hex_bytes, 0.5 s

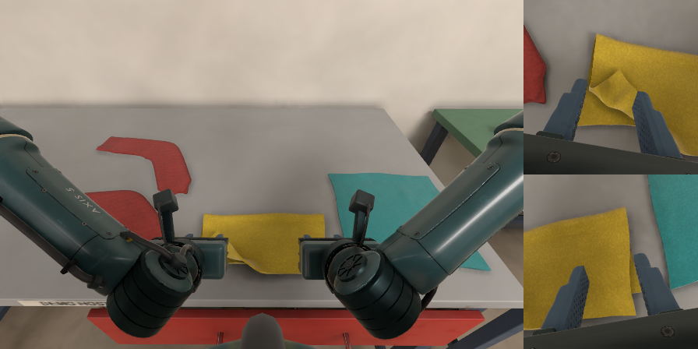R 111 391 262, 0 68 73, 100 0 0, 45. L -105 391 263, 1 68 73, 100 0 -2, 45. Base. Head 0 41. Camera 636, 0 66 75, 100 0 0

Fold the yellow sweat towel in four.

9308946917FC57B80197492877A6967FB57E7F8972800800800800800
